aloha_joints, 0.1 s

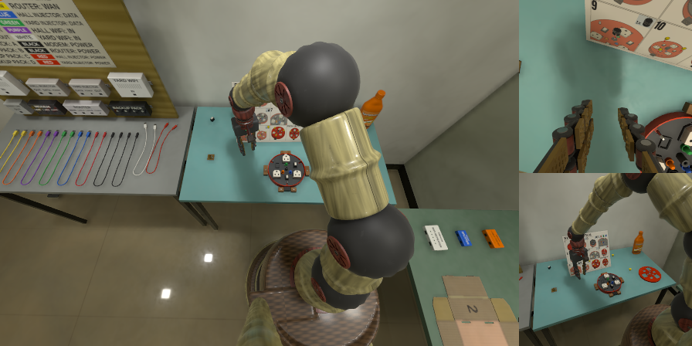R joints -21 14 34 90 -1 43 7, 553 197 95, -1 -1 -100, 25 -97 1, 34. Torso joints 77. Base. Camera 40 189 860, 45 -4 -89, -8 -100 0
[-0.363, 0.251, 0.592, 1.562, -0.014, 0.747, 0.120, 0.25, 0.077, 0.000, 0.000, 0.000]

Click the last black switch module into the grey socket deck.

[-0.403, 0.386, 0.537, 1.406, -0.010, 0.811, 0.009, 0.25, 0.076, 0.000, 0.000, 0.000]
